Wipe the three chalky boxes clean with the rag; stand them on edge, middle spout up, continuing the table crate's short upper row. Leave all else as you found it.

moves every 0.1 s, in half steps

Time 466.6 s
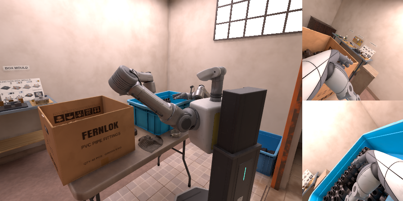C515 R555586592403523507509511599103t509490633i525612635m507613635r489613631e671621580 L457559532473537589596509525104t509510633i525388635m507387635r489387631e468522417

R502498498 L502498498
hold
Rr500489501
Rr499455493
Ri501500500r499437468
Rr500447443
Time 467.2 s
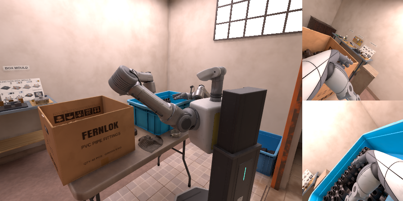C515 R555586592403523507509511599103t509490633i525612635m507613635r488556612e671621580 L457559532473537589596508525104t509510633i525388635m507387635r489387631e468522417

Rr500476449
hold
Rr501500492
hold
R502496500 L502496498
R502490500e500494500 L502490498e503488503
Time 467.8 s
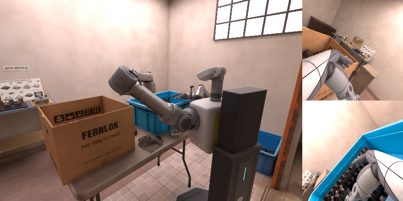C515 R555586592403523507509511599103t509490633i526612635m507613635r489543572e671621580 L457559532473537589596509525104t509510633i525388635m507387635r489387631e468522417

R502484500e500486498 L502482498e503480503
R502476498e502478498 L503474497e501472506
R502468498e502470498 L503468497e501466506
R502462498e500464500 L502462498e501458506
R502456498e500460500 L502456498e503456503
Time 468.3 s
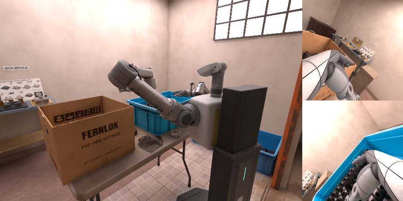C515 R555579592403523507509511599103t509490633i526612635m507613635r489543572e671613580 L457552532473537589596508525104t509510633i525388635m507387635r489387631e468515417

R502450498e498454502 L502448498e502456502
R502446500e497452505 L502446498e502456500
R502452500e498456502 L502454498e503456503
R502456498e500460500 L502456500e501456504
R502456498e500460500 L502456500e501456504
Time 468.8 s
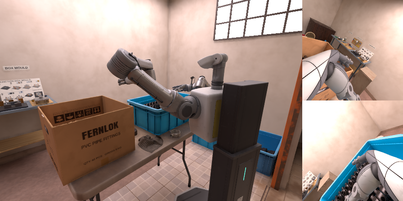C515 R555566592403523507509511599103t509490633i526612635m507613635r489543572e670601580 L457538532473537589596509525104t509510633i525388635m507387635r489387631e468503417

R502456498e500460500 L502458498e503456503
R502460500e502462498 L502460498e503456503
R502460500e502462498 L502458498e501456504
R503456497e500460500 L503454497e501456504
R503458497e500460500 L503456497e503456503
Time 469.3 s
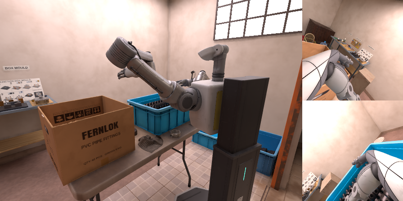C515 R555554592403523507509511599103t509490633i526612635m507613635r489543572e670589580 L457527532473537589596509525104t509510633i525388635m507387635r489387631e468492416

R502460498e500462500 L502460498e503458503
R502460500e500464500 L502460498e501458504
R502460498e500464498 L502460498e501456504
R502458498e500460500 L502458498e501454504
R502458498e500460500 L502458498e501454504
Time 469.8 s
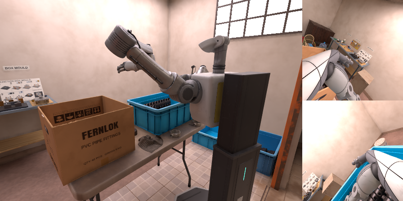C515 R555543592403523507509511599103t509490633i526612635m507613635r489543572e670578580 L457516532473537589596508525104t509510633i525388635m507387635r489387631e468481416

R502456500e500460500 L502456498e503454503
R502458500e500460500 L503456497e503456503
R502460498e500462500 L503460497e501458504
R502458498e500462500 L502458498e501458504
R502458498e500462498 L502458498e501454504
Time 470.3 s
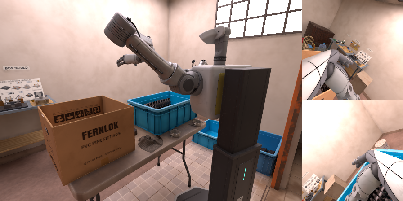C515 R555532592403523507509511599103t509490633i526612635m507613635r489543572e670567580 L457505532473537589596509525104t509510633i525388635m507387635r489387631e468470416

R503456497e500458500 L502456498e503452503
R503456497e500458500 L502456498e503454503
R502458500e500460500 L503458497e501456504
R502458500e500460500 L503456497e501456504
R502460498e500462498 L502458498e503456505
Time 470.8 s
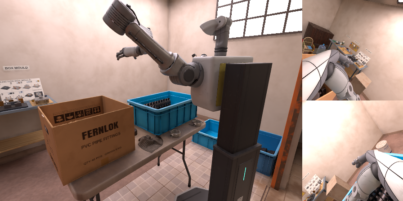C515 R555521592403523507509511599103t509490633i526612635m507613635r489543572e670555580 L457493532473537589596508525104t509510633i525388635m507387635r489387631e468458416

R502458498e500462500 L502458498e503456503
R502458498e500462500 L502460498e501456506
R503456497e500460500 L503456497e501454504
R503458497e500460498 L503456497e503454503
R502462500e502464498 L502460498e503454505
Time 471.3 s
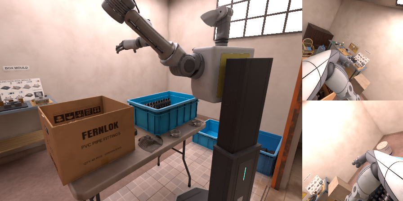C515 R555509592403523507509511599103t509490633i526612635m507613635r489543572e670544580 L457482532473537589596508525104t509510633i525388635m507387635r489387631e468447416

R502468500e503468495 L502468498e502454508
R502476498e503476495 L503476497e502464508
R502484498e502486498 L503484497e501478506
L502490498
hold
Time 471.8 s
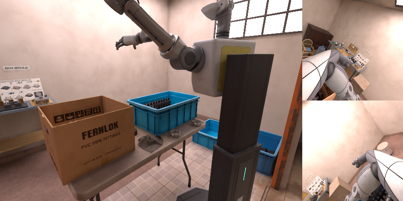C515 R555504592403523507509511599103t509490633i526612635m507613635r489543572e671539579 L457477532473537589596509525104t509510633i525388635m507387635r489387631e468440417

hold
R503496497
hold
hold
B500500503
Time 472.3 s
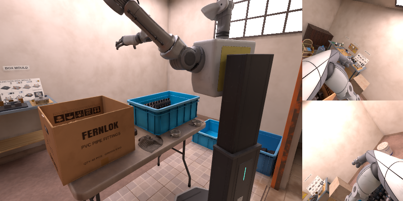C515 R555504592403523507509511599103t509490633i526612635m507613635r489543572e671539580 L457477532473537589596508525104t509510633i525388635m507387635r489387631e468440417

B500500510
L502498498 B499501519
B498501528
B498501537
B498501544
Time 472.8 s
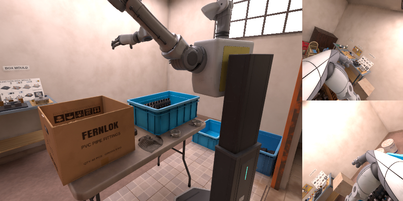C515 R543504587403523498501511599103t509490633i526612635m507613635r489543572e660539584 L451477519466537586594509533104t509510633i525388635m507387635r489387631e472440405

B498502551
B498502558
B498502564
B497502568
B497502573
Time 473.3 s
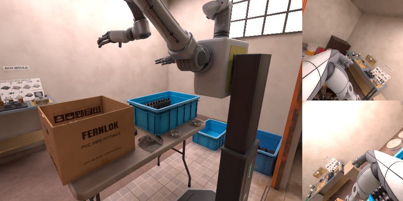C515 R513504569406523476478511597103t509490633i526612635m507613635r489543572e628539593 L439477482447537576584508554104t509510633i525388635m507387635r489387631e485440375

B496502577
B496503579
B497503580
B497502581
B496502580
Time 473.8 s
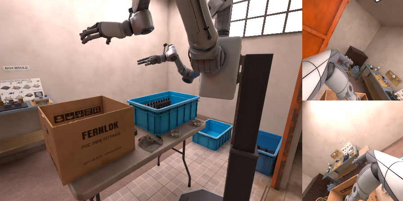C515 R482504535417523449450511586103t509490633i526612635m507613635r489543572e584539592 L437477429427537557564508576104t509510633i525388635m507387635r489387631e513440342

B496503578
B497503576
B497502573
B497502570
B497502564
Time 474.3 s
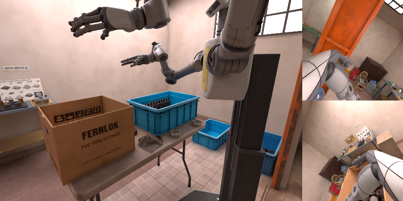C515 R463504495435523428428511568103t509490633i526612635m507613635r489543572e544539579 L450477382414537534540508591104t509510633i525388635m507387635r489387631e548440319

B498502558
B498502552
B498501545
B498501537
R503498503 B499501528
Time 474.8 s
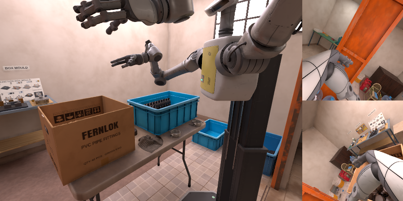C515 R457504467450523417416511554103t509490633i526612635m507613635r489543572e521539565 L466477353409537517522508597104t509510633i525388635m507387635r489387631e573440310

B499501520
B499500511
hold
hold
hold
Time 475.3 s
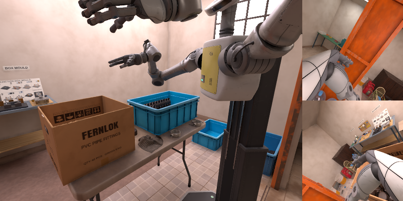C515 R456504461453523415414511550103t509490633i526612635m507613635r489543572e516539561 L470477348408537513518508598104t509510633i525388635m507387635r489387631e579440309

hold
hold
hold
R502500500
R499510496503498497500e496490501
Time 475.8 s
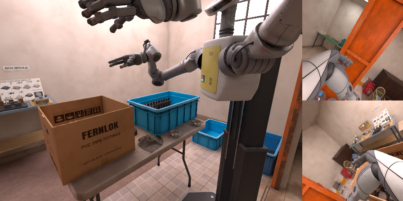C515 R456504461453523415414511550103t509490633i526612635m507613635r489543572e516539561 L470477348408537513518508598104t509510633i525388635m507387635r489387631e579440309

R494524491508498492500e491476506
R487536487514498489500e485464507
R483552487519498484500e484452510
R476566495522500479500e483438514
R472578510525504476500e483428516
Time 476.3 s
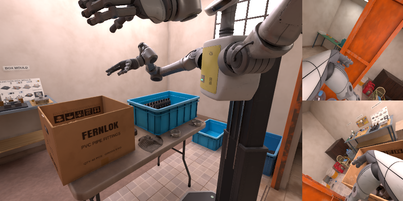C515 R452518458458541419415515551103t509490633i526612635m507613635r489543572e513528564 L470477348408537513518508598104t509510633i525388635m507387635r489387631e579440309

R468586530531508475500e486422519
R461592556533514474500e490412519
R459590583533520472500e496408519
R459584613533526472500e505408521
R459574640533532474500e509406521
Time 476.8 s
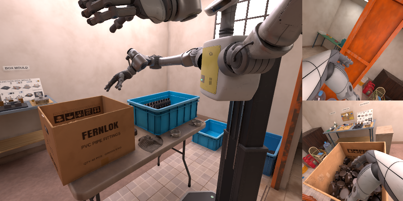C515 R440544477461571441428517568103t509490633i526612635m507613635r489543572e512504569 L470477348408537513518508598104t509510633i525388635m507387635r489387631e579440309

R465560659530536477500e516412517 Le497498503
R475544673529540481500e520420516
R484530680525542484500e524428515
R495518675522540487500e525436513
R503506663518538490500e528450514
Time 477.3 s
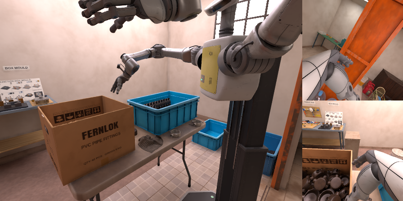C515 R433557526460588475461508592103t509490633i526612635m507613635r489543572e519483575 L470477348408537513518509598104t509510633i525388635m507387635r489387631e579440309

R511500645515534493500e525460511
R516496619511530494500e520468508
R515494589509524496500e513480505
R510496557506514499500e506486501
R506498525504506499500
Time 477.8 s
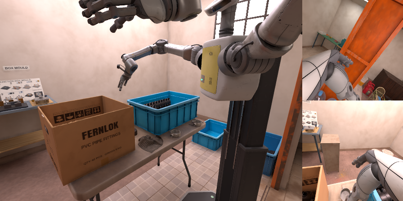C515 R436556557460591493484501599103t509490633i526612635m507613635r489543572e526475579 L470477348408537513518509598104t509510633i525388635m507387635r489387631e579440309

R503496505
hold
hold
hold
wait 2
R503498497
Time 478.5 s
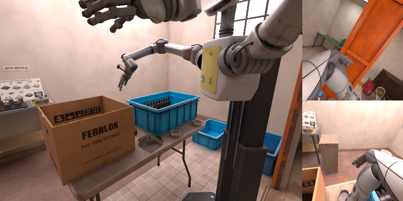C515 R436556558460591494485500599103t509490633i526612635m507613635r489543572e526474578 L470477348408537513518509598104t509510633i525388635m507387635r489387631e579440309

R505498497
hold
hold
R502514500502500500500t500503501i500498501m500499500
R502536500505498497500t501507501i500495501m500495500
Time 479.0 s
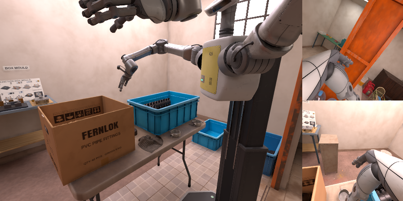C515 R436559557460592495485499599103t509491633i526611635m507612635r489543572e525475578 L470477348408537513518509598104t509510633i525388635m507387635r489387631e579440309

R502560502505500497500t502510501i500491501m500492500
R502578502503504497500t502510500i500492499m500490500
R505598503498510502500t501509499i500497498m500489500
R507616505493516506500t501509500m500489500
R507626505492516508500t502509500i500497499m500489500
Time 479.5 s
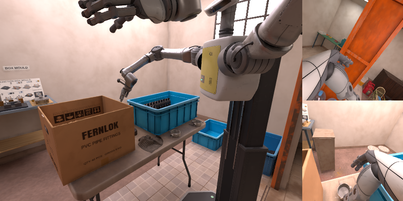C515 R437585558459591497493500600075t511507634i526600635m506596635r489543572e517488575 L470477348408537513518509598104t509510633i525388635m507387635r489387631e579440309

R505628505492510508500t502510500i500493500m500489500e469576478
R504626501495500503500t501509500i500490500m500495500
R502618498500494500500t501503500i500490500m500495500
R499602496504490499500t500503500i500495500m500496500
R499584494504488499500i500495500
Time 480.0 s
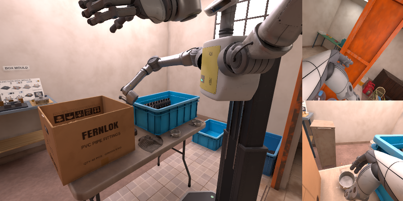C515 R437618558459591494491502600054t513516634i525588635m506586635r489543572e511508568 L470477348408537513518509598104t509510633i525388635m507387635r489387631e579440309

R501562496503490497500t500503500i500498500
R502542498503492497500t501512499i500493500m500495499r500500497
R502518498t500499500i500498500m501500500r501500500
R502504500t500497500
hold
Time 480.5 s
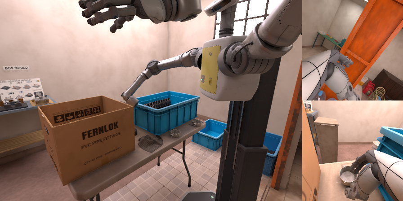C515 R437626557460592494486500599049t513518634i526584636m507584635r490543571e509516564 L470477348408537513518509598104t509510633i525388635m507387635r489387631e579440309

Ri500501500m500501500
hold
Rr499500500
R500496500
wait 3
R496514509t501503500i500496500m500497500
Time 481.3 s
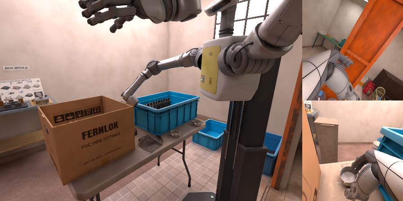C515 R436626557460592494486500599051t513517634i526584636m507585635r489543571e509516564 L470477348408537513518509598104t509510633i525388635m507387635r489387631e579440309

R489534517500498502500t501505500i500495500m500495500
R484548520i500495500
R485552524t501504500i500495500m500495500
R490550519t501503500i500495500m500495500
R494546511t501503500i500495500m500495500
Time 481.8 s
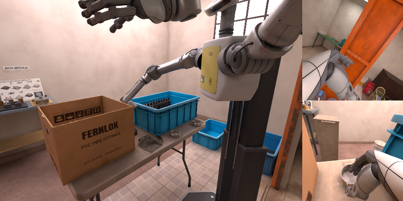C515 R432638563460591494485500599038t514523634i526577636m507577635r489543571e508526559 L469477348408537513518509598104t509510633i525388635m507387635r489387631e579440309

R499540504t500503500i500494500m500495500
R500532500t501503500i500495500m500495500
R502520500t501503500i500494500m500495500
Rt501504500i500494500m500495500
Ri500494500m500495500
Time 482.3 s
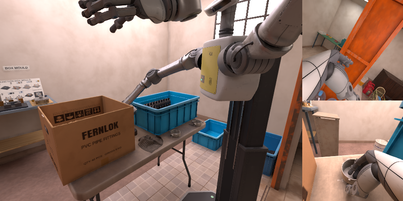C515 R431646563460591494485500599025t515527634i526568636m507570635r489543571e508533555 L470477348408537513518509598104t509510633i525388635m507387635r489387631e579440309

Rt501504500i500494500m500495500
Rt501504500i500494500m500495500
Ri500494500m500495500
Rt501504501i500494500m500495500
Ri500494500m500495500
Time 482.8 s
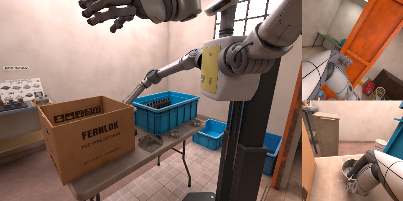C515 R431646563459591494485500599011t516533634i526559636m507562635r489543571e508533555 L470477348408537513518509598104t509510633i525388635m507387635r489387631e579440309

Rt501505500m500495500
Rt501506500i500497499m500495500
Rt501507500m500496500
R502494500t500502499i500498499m500499499
R504476499t501511496i498493498m499495497r500500498
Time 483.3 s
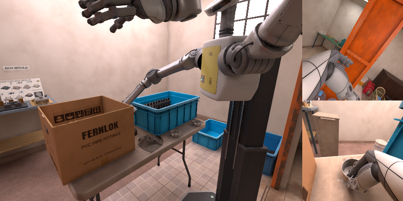C515 R431646563459591494485500599001t516538635i526555636m507556636r489543571e508533555 L470477348408537513518509598104t509510633i525388635m507387635r489387631e579440309

R504454499t502521491i496488495m499490494r500500497
R502428500t503527489i495485494m498487493r500500497
R505410497t502526489r500500497
R517394484496498501500t502526489i497484493r500500497e509412543
R532386466492496500500t502526489i499482492m503491495r500500497
